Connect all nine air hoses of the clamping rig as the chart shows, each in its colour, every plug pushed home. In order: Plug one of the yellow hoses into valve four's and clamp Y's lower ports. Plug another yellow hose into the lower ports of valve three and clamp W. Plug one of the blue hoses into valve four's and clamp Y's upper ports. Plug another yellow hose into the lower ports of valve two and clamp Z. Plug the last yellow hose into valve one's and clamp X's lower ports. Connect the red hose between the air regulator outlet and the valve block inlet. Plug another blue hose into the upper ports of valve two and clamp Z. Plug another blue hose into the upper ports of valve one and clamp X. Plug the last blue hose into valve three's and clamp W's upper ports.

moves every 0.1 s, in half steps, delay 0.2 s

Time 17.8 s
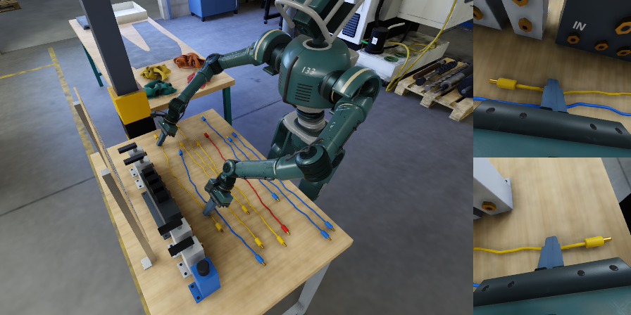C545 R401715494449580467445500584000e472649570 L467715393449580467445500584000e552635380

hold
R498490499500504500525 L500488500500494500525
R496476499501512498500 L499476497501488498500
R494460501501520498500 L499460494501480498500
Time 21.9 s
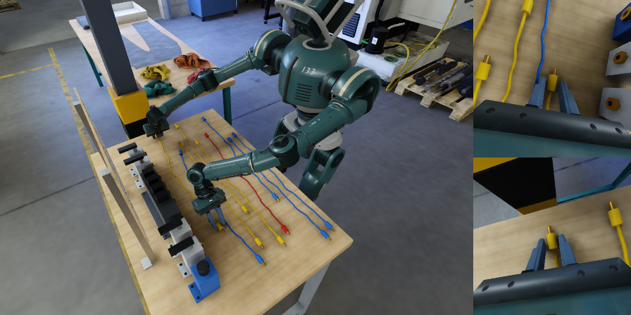C545 R395715512474586543586500551025e466654536 L481715380529586459419500442025e535644402

hold
hold
hold
hold
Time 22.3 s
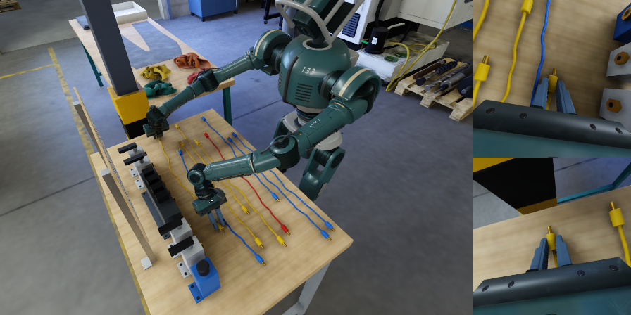C545 R395715512474586543586500551014e466654536 L481715380529587460419500442014e536644402

hold
R500488500499496502500 L499488502499504502500
R502476501498488503500 L501476503498512503500
R505456503496478507500 L503454502496520507500
R508440503493472507500 L505440503495528508500
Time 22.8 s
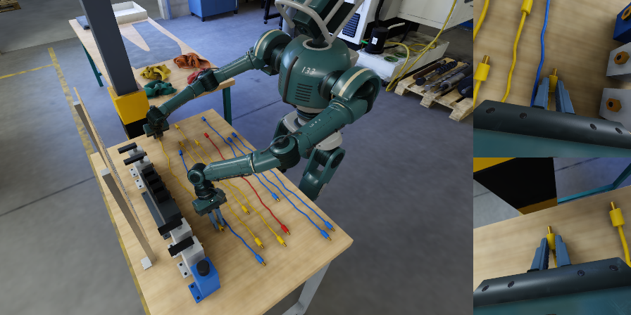C545 R395714512474586543585500552013e466654537 L481715380528587459418500443014e536643401

R512430500492466509500 L503430507495534511500
R514434497492464509500 L503434514495536511500
R522448493490462508500 L501448524495536511500
R529464485489462505500 L496462536498538511500
